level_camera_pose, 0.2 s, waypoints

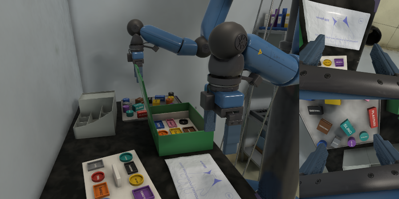R -65 254 984, -1 100 0, 16 0 -99, 94. L 153 271 445, -1 100 -1, 16 -1 -99, 94. Base. Camera 432, -2 35 94, 100 5 0
R484563496499600500516500401094 L538568361499600499516499401094 B500500500

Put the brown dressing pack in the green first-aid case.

R483564496498600500516500401094
